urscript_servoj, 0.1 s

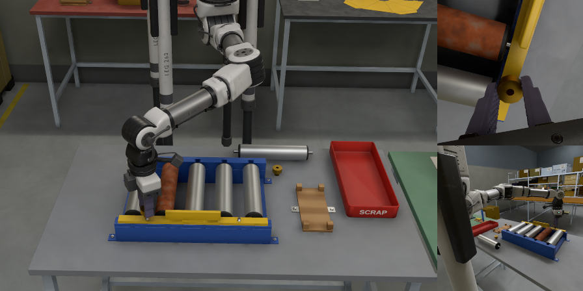R joints -3 96 100 69 81 82 -168, 786 -324 106, 0 0 -100, 97 23 0, 27. Torso joints 661. Base. Camera 1815 -417 989, -80 22 -56, 25 97 1
servoj([-0.0530, 1.6709, 1.7517, 1.1989, 1.4144, 1.4375, -2.9297])
rq_move(192)
set_torso([0.661])
set_base([0.000, 0.000, 0.0000])

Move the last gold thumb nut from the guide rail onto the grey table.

servoj([-0.0540, 1.6791, 1.7465, 1.2003, 1.4095, 1.4450, -2.9283])
rq_move(255)
set_base([0.000, 0.000, 0.0001])
